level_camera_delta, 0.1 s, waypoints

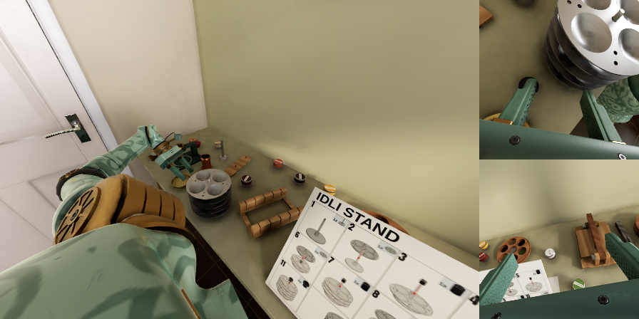R 455 83 -157, 63 50 60, 69 -1 -72, 110. L -221 427 521, 64 73 -24, -20 -15 -97, 56. Base. Head 59 34. Camera 537, 0 56 83, 100 0 0

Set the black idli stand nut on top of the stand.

R500500500500500500500 L510520520514507503500 B500500500 E500500
